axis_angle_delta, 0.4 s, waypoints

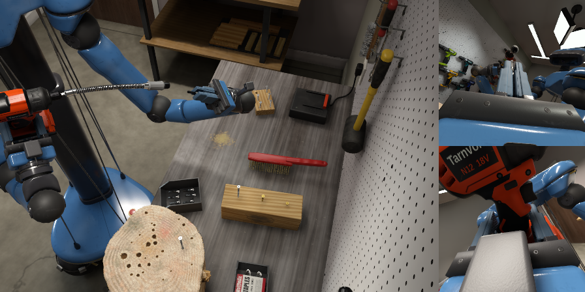R 404 17 554, -86 4 50, -16 92 -36, 60. L 424 449 447, 17 -74 65, -96 2 27, 7. Base. Camera 1134 203 1214, -55 24 -80, 42 91 -2

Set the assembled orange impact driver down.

right position: -0.2 0.0 0.3; rotation: 1.00 -0.09 -0.03 0.8; gripper: 5.0
left position: 0.4 -3.6 3.0; rotation: -0.69 -0.31 -0.65 2.9; gripper: 0.0
base: 0.0 0.0 0.0
